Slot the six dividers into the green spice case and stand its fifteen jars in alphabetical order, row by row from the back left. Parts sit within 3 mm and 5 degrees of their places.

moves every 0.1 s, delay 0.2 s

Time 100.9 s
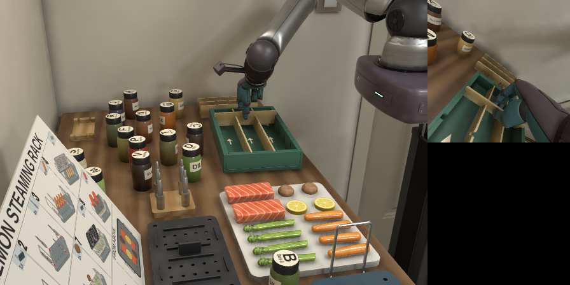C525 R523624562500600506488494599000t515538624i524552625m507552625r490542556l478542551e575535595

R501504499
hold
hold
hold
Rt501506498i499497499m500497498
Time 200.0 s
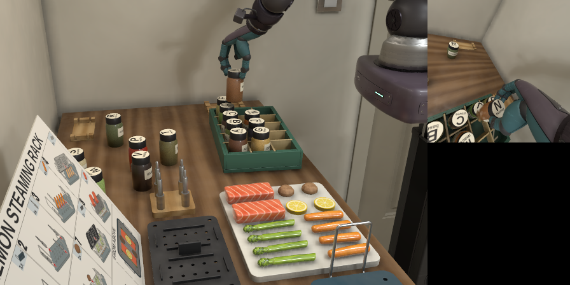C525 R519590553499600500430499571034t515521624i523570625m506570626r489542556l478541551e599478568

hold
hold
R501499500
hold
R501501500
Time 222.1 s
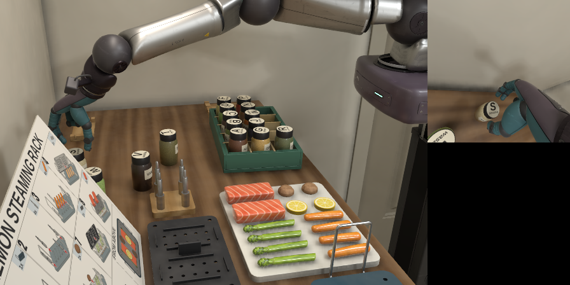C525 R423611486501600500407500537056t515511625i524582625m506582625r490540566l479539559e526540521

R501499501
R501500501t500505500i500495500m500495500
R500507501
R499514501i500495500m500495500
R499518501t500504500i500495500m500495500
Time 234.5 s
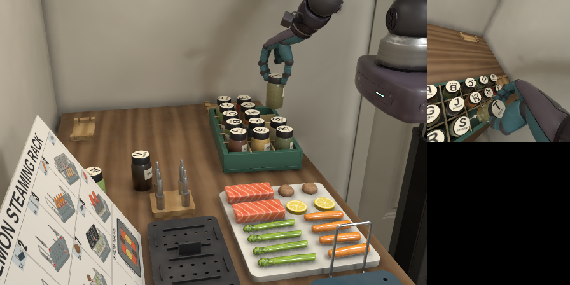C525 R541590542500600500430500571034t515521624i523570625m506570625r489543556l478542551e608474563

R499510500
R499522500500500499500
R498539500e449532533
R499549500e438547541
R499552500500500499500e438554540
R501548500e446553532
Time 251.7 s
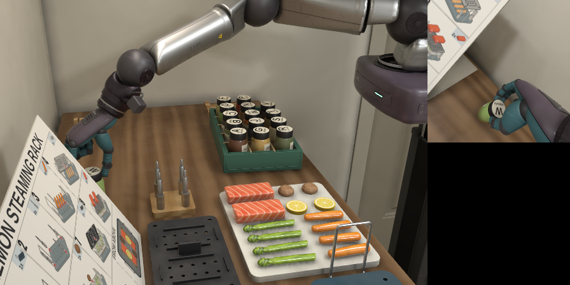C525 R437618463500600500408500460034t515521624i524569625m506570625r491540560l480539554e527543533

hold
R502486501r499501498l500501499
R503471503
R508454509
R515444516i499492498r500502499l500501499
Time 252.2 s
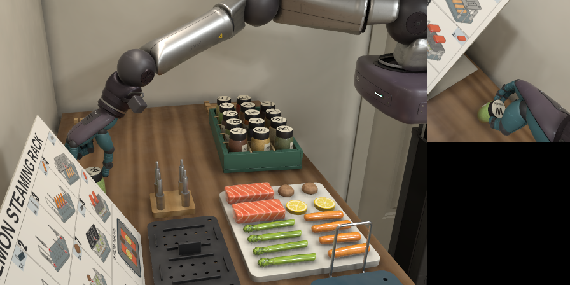C525 R438617463500600500408500460034t515521624i524569625m506570625r490541557l479540552e527541534

R524443525500504500500
R533449534500508500500
R540460542500513500500
R545471548500516500500
R548482552500518499500e535458540
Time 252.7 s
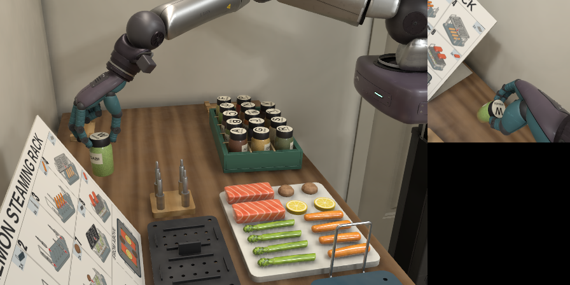C525 R445597471499600500407499464034t515521624i524569625m506570625r490543556l478541551e534524546

R550490553500519499500e536462537
R551496554500520499500e537466534
R551498554500520499500e539467531
R551499554500520500500e540469527
R551499554500519500500e542471525
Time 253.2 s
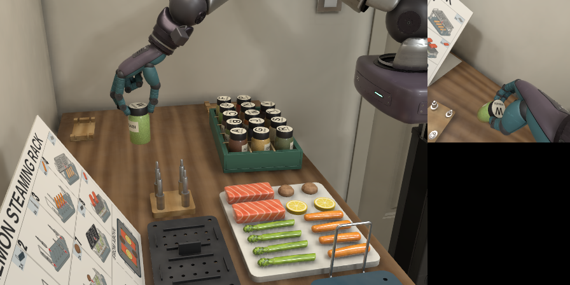C525 R464591491500600500401500489034t515521624i524569625m506570625r490543556l478541551e549508561

R551499553500519500500e543473522
R550499553500519499500e544474520
R550499553500520499500e544476517
R550499553501520499500e546476516
R551499553501520499500
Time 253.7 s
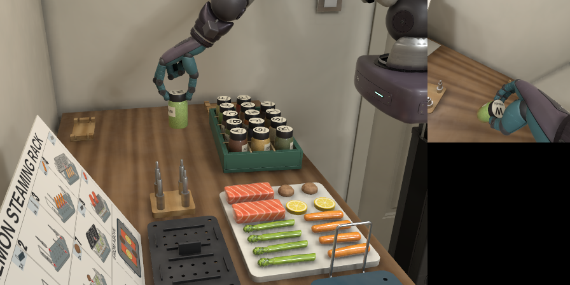C525 R483590513499600499401499515034t515521624i524569625m506570625r490543556l478541551e566497571

R551499553501519499500
R551499553500519500500
R551499553500519500500t500516496l500501500e551482506
R551499553500520500500e552483504
R550499553500520499500e552484501
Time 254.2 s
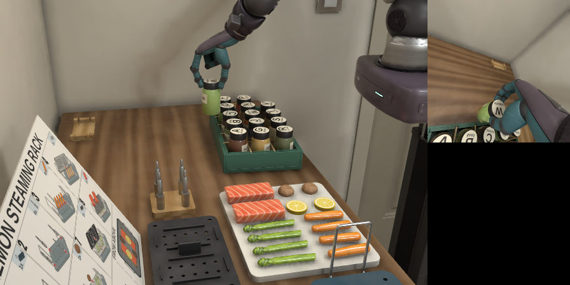C525 R503590534499600500409500541034t515521624i524569625m506570625r490543556l478541551e586488575

R550499553500520499500e552484497
R551499553500519499500e553485494
R551499552500519500500e552486491
R549499550500519500500e549487488
R543499544501517500500e541490487
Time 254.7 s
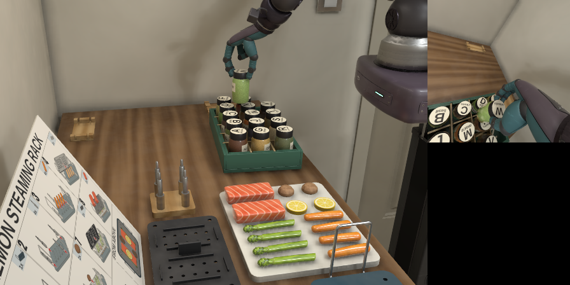C525 R522590555500600500423500564034t514521624i524569625m506570625r490543556l478542551e607482574

R534499535501513500500
R522499522500508499500
hold
hold
hold
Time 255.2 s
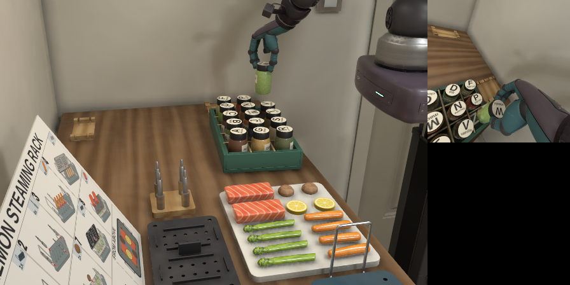C525 R537590570500600500437500577034t514521624i524569625m506570625r490543556l478542551e619479570

hold
hold
hold
R500500499
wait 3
R499510499501500500500
R498522499t502517497
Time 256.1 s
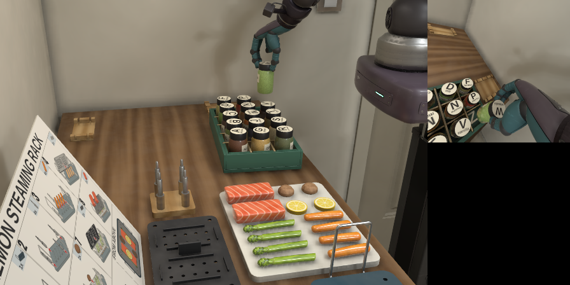C525 R537590570500600500437501578034t514521624i524569625m506570625r490543556l478542551e619479570

R498539499502500500500e472533538
R498550499e466545546
R499552499e466550545
R500548499e471547537
R501536498e479537526
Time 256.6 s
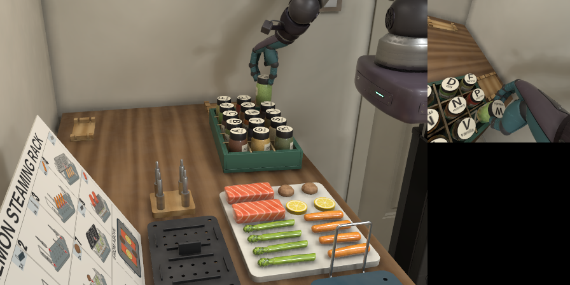C525 R536604570500600501437499578034t515521624i524569625m506570625r490543556l478542551e610491583

R501525498
R501513499
R500506499
hold
hold
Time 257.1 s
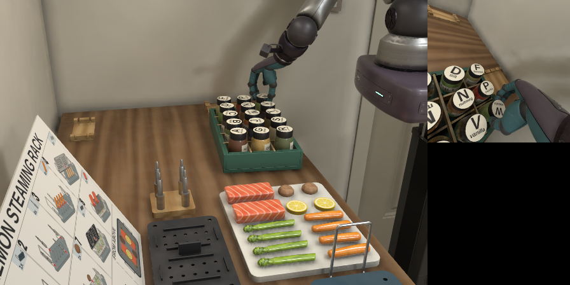C525 R536615570500600501437499578034t515521624i524569625m506570625r490543556l478542551e604502591

hold
R501500500t501512498i499494499m500494498
Rt500504500i500498500m500498500
R501498500t500499500i500501500m500501500
R501494499t500497500i500503500m500503500
R501484498t500495500i500505500m500505500
R502473497t500490500i500512500m500511500r500500503l501498502e513473482
R505459492t500493500i500510500m500509500r500499504l500499503e521459470
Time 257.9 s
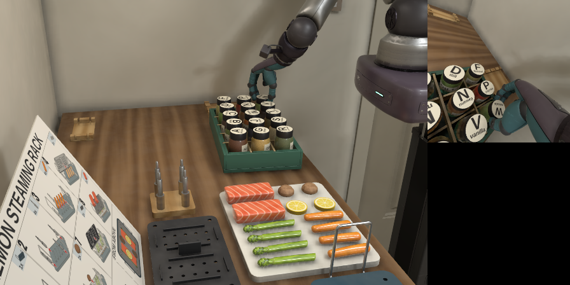C525 R536614570500600501437499578039t515518625i524572625m506573625r490543556l478542551e604500590

R507448486t500497500i500506500r500498507l501498505e528449457
R510441481l500499503e534443445
R511441478r500500503e537445437
R511450480r500500502l500500502
R509461484r500500502
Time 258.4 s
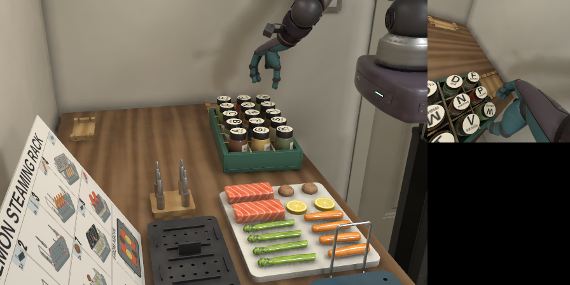C525 R538596566500600502437499578056t514511625i524582625m506582626r490541563l478540556e615481573

R506476489
Rr500499501l500500502
Rr500499501
hold
Rl501500501
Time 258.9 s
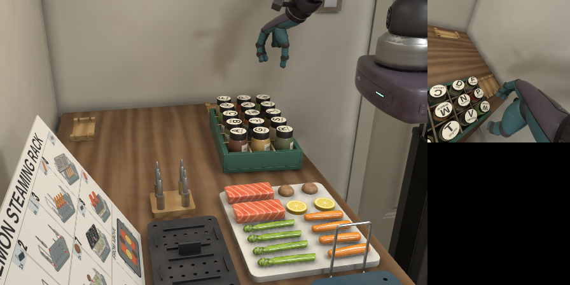C525 R541584561500600502437499578056t514511625i524582625m506582626r490540565l478539559e623473560

hold
hold
hold
hold
hold
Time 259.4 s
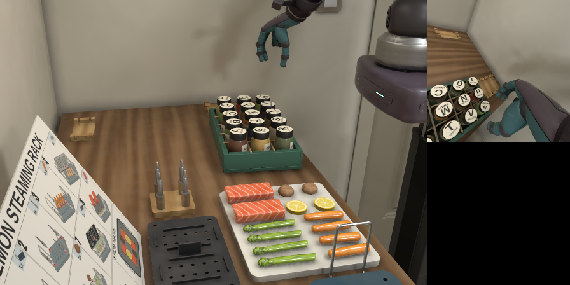C525 R541584561500600501437499578056t514511625i524582625m506582626r490540566l479539560e623473560

hold
hold
hold
hold
hold
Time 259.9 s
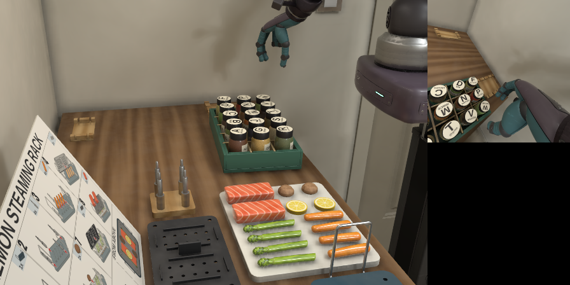C525 R541584561500600501437499578056t514511625i524582625m506582626r490540566l479539560e623473560

done
